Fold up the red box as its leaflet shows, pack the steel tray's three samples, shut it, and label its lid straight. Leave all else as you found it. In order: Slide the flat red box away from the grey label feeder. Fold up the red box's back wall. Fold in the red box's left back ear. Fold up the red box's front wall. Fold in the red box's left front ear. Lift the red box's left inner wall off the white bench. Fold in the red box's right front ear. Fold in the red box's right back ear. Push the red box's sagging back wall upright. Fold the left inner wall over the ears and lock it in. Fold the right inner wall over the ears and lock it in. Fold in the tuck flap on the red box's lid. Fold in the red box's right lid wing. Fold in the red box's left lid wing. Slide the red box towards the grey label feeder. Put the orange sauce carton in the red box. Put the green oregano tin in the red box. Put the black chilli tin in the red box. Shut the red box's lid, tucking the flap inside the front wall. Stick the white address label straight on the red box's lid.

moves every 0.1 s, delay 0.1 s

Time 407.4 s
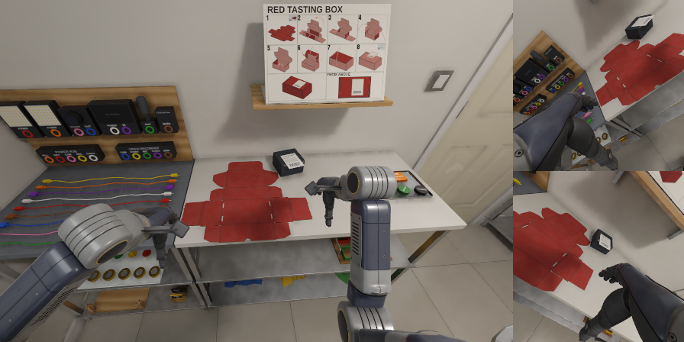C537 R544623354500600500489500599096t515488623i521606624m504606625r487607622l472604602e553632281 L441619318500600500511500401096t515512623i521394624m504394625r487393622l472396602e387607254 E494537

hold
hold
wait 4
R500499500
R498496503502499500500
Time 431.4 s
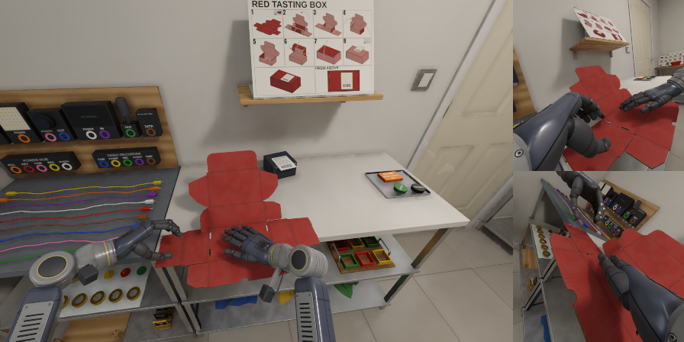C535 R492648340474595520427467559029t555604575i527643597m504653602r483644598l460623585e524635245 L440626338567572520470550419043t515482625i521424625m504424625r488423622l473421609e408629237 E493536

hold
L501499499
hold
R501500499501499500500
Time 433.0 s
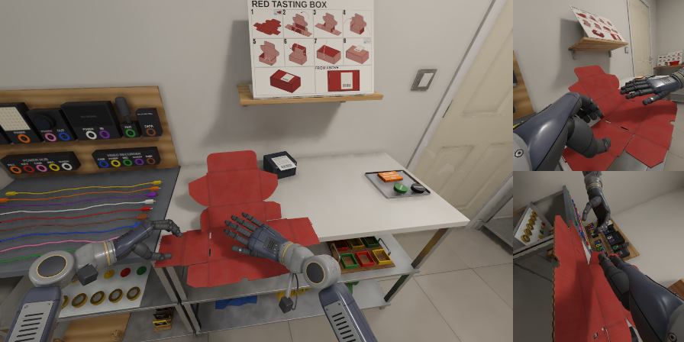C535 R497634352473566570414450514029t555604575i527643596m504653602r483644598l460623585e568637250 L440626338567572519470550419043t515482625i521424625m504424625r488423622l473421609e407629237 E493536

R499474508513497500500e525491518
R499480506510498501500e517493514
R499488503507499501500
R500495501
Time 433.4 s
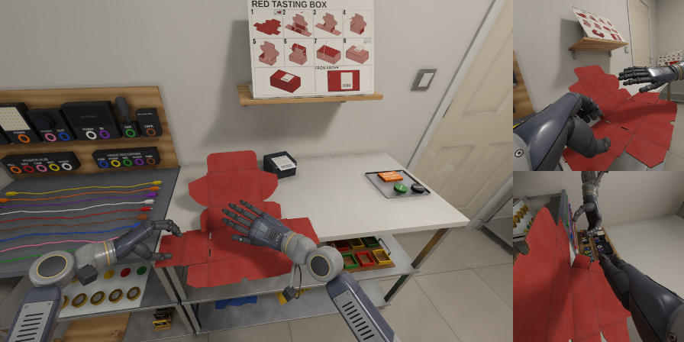C536 R497625355470554579414448503029t555604575i527643596m504653602r483644598l460623585e576635256 L440626338567572519470550419043t515482625i521424625m504424625r488423622l473421609e407629237 E493536

hold
R501499499
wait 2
Rt506497501i500498503m500499501
Rt521476515i498491511m500492509r500497503l500500501
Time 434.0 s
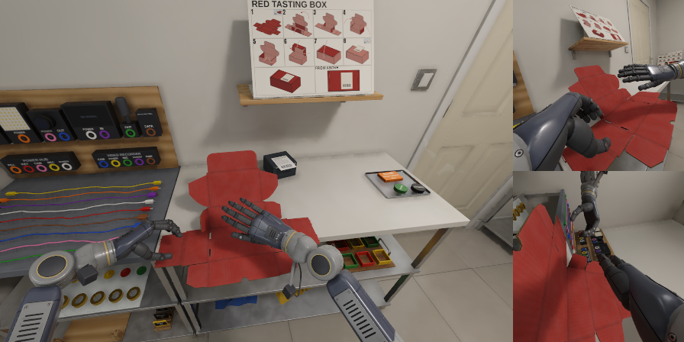C535 R497624355470554579414448503029t555603575i527643597m504653602r483644598l460623585e576635256 L440626338567572519470550419043t515482625i521424625m504424625r488423622l473421609e407629237 E493536

Rt520447533i496476521m500479516r502489511l502498503
Rt493419546i495467524m500462521r504473520l506492509
Rt448408537m500467514r504472519l509486514
Rt446433519i498484508m500477508r503477512l509484514
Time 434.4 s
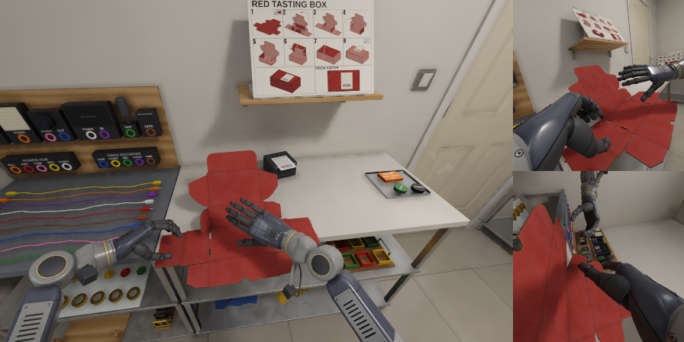C535 R497624355470554579414448503063t570542614i522617619m504624621r485627613l464618591e576635256 L440626338567572519470550419043t515482625i521424625m504424625r488423622l473421609e407629237 E493536

Rt458462502m500488502r502486505
Rt483485497r501492502l503494504
Rt491499499i500498501m500495500r500495501l501498502
R500500500494497497500t496511500i500490501m500489500r500489501l501493504 L507500491503500502500
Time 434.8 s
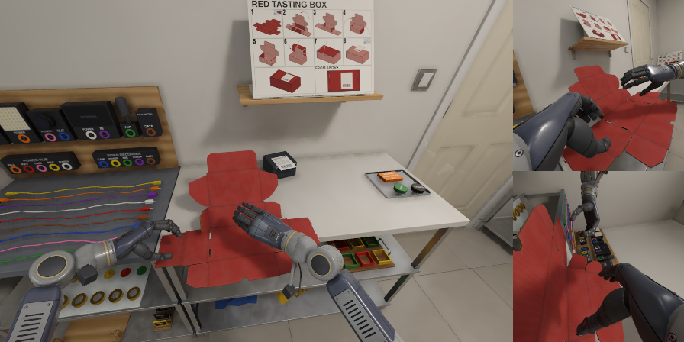C535 R497624355470554579414448503096t518489624i521606624m504607625r488607621l471604602e576635256 L440626338567572519470550419043t515482625i521424625m504424625r488423622l473421609e407629237 E493536

R500500501486493492500t498514501i500488501m500488500r500487500l501491505 L516500480508502506500
R501499501481492490500t499512500i500487500m500488500r500488500l501490505 L522499475511503508500
R501498502481492490500t500510500i500488500m500488500r500488500l501489503 L523499474511503508500
R500498503481492491500t500505500i500494500m500490500r500495500l500494502 L521500474511503507500
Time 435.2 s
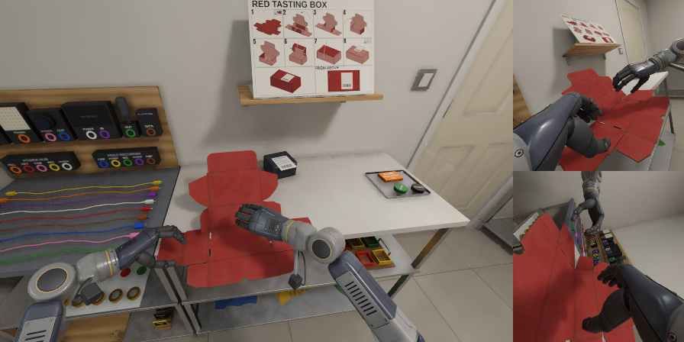C535 R497625356472576559408462504070t515505624i521590625m504591625r488592621l472592608e584626275 L448626329560575528462558428043t515482625i521424625m504424625r488423622l473421609e421635230 E493536

R499498503481492491500t500504500i500494500m500495500r500495500l500496501 L520500474510503507500
R499499502482492490500i500499500m500501500r500496500l500498500 L520499477510503507500
R500499502483492490500t500507500i500496500m499500500 L521500480510503507500e588501520
R500500503482493491500t500501500i500499500m500499500l500499500 L524503483508502506500e577492515
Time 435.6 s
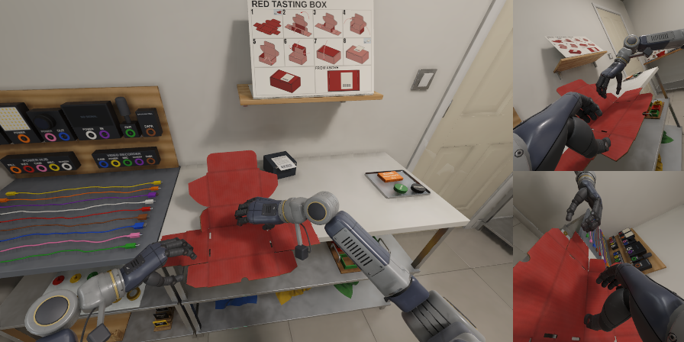C535 R496626356478591535403475502062t515509625i521585625m504587625r488586622l473587609e586612295 L455626321554575538454564438043t515482625i521424625m504424625r488423622l473421609e456639233 E493536

R499500503481492491500t500506500i500495500m500496500 L528508487505502504500e554488499
R498500503481492490500t500497500i500501500m500498500 L529510492504502502500e538488490
R497501503481492489500i500501500 L529511497504502502500e532487489
R496508506484491490500 L530511500504501502500
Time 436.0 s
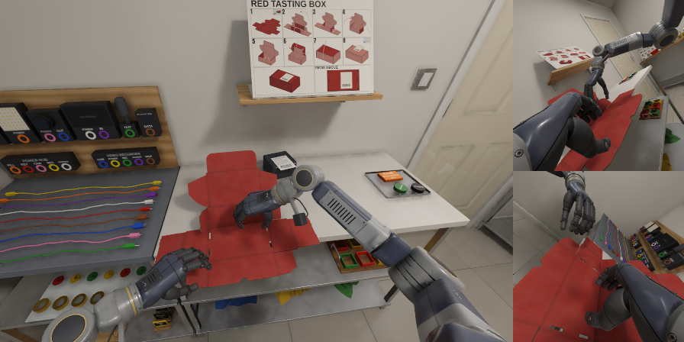C536 R496626356490599505401490495056t515512625i521583625m504584625r488585622l472587609e578598309 L467629317551575543449566445043t515482625i521424625m504424625r488423622l473421609e477633231 E493536

R494523512491490492500 L532510500505501502500
R494531512496492494500 L526511500504501501500
R497527505 L512515500
R500521500e497505499 L502519501
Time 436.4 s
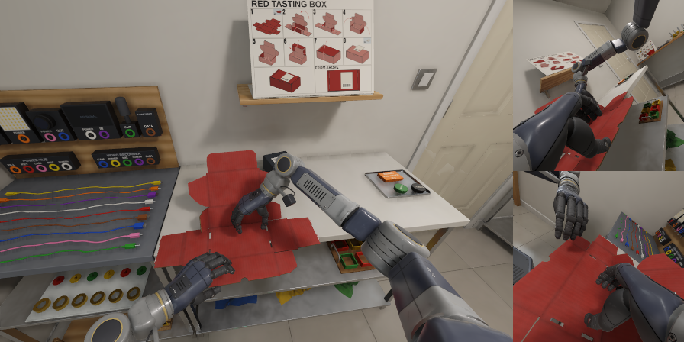C536 R494637360501600491401500483060t515509625i521584625m504584625r488585622l472587609e567596314 L479635318549573547447568450043t515482625i521424625m504424625r488423622l473421609e486627226 E493536

R500519499 L500519501500500500500
R500515499 L501515500e503499502
R502514499500500499500
Rt500501500
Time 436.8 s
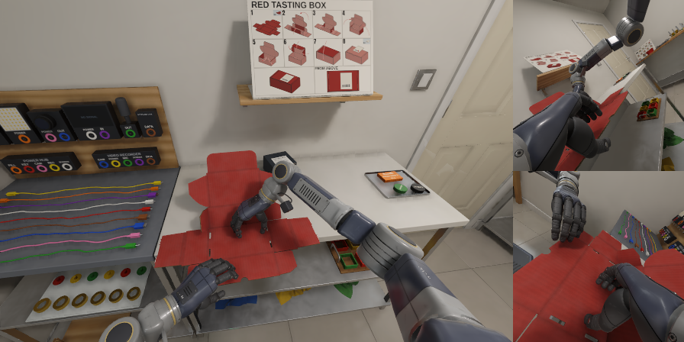C535 R494640361501600492401499483060t515508624i521584625m504583624r488585622l472587609e567596315 L480642319550573547447569450043t515482625i521424625m504424625r488423622l473421609e487627228 E493536

Rm500502502
R502514499t500502500
Rm500503502 L500500501
Rm500503503
Le492504493
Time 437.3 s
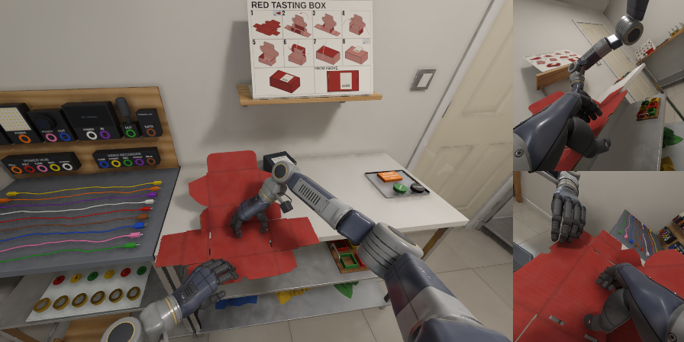C535 R494640361501600493401499483060t515508624i521584625m504583624r488585622l472587609e567596315 L480642319549573547447568450043t515482625i521424625m504424625r488423622l473421609e486627228 E493536

Rm499504503 Le484508486
Rt499503501 L499500500e480509485
Le480508486
Rm499505503 Le481506488
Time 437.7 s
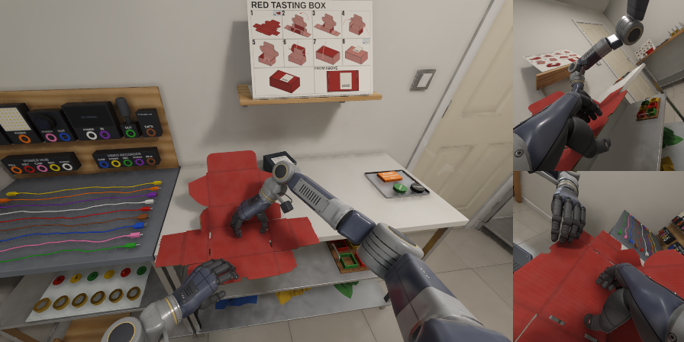C535 R494640361500600493401499483060t515508624i521584625m504583625r488585622l472587609e567597315 L479642319549573547447568450043t515482625i521424625m504424625r488423622l473421609e478631222 E493536

Le482506489
Rt499503500 Le482505490
Rm499506503 Le483504491
L500501503e483504493
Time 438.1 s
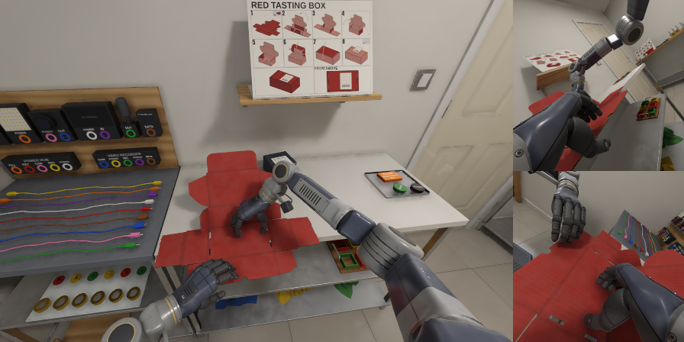C535 R494640361500600493401499483060t515509625i521584625m504583625r488585622l472587609e567597315 L479642319549573547447568450043t515482625i521424625m504424625r488423622l473421609e470633217 E493536

L503503511e482506501
L506501519
Rt499504500m500507502 L503486517
L499471511
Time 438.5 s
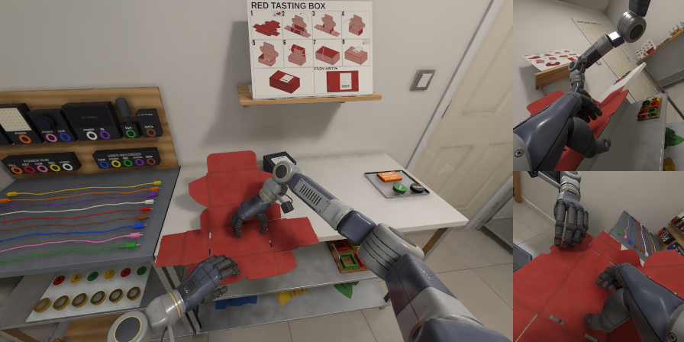C535 R494640361499600493401498483060t515509624i521584625m504583625r488585622l472587609e568597315 L481641325550573547447568450043t515482625i521424625m504424625r488423622l473421609e462636220 E493536

L497466511
L496468516
L495473524t497496499
L494479529t496495499
